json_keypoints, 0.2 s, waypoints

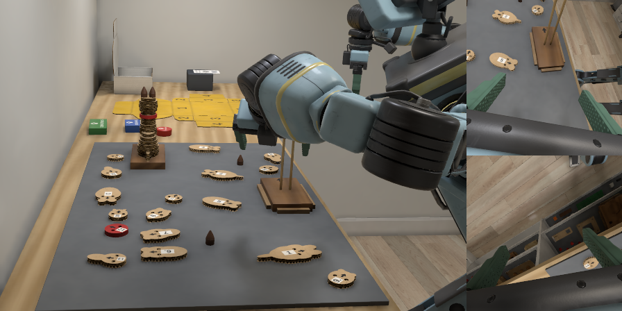R 278 -439 194, 0 0 -100, 0 100 0, 110. L 419 188 194, 0 -71 -71, -100 0 0, 110. Base. Camera 272 1290 515, 19 -94 -30, -98 -21 4
{"right": {"points": [277.9, -438.9, 314.3, 277.9, -503.9, 194.3, 277.9, -373.9, 194.3]}, "left": {"points": [419.2, 272.2, 279.5, 353.8, 187.9, 194.5, 483.8, 187.2, 194.5]}, "base": [0.0, 0.0, 0.000]}

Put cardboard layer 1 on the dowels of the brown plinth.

{"right": {"points": [278.0, -438.9, 314.3, 278.0, -503.9, 194.3, 278.0, -373.9, 194.2]}, "left": {"points": [416.7, 277.2, 275.0, 346.9, 198.6, 188.0, 476.6, 190.5, 188.3]}, "base": [-0.1, -0.1, 0.000]}
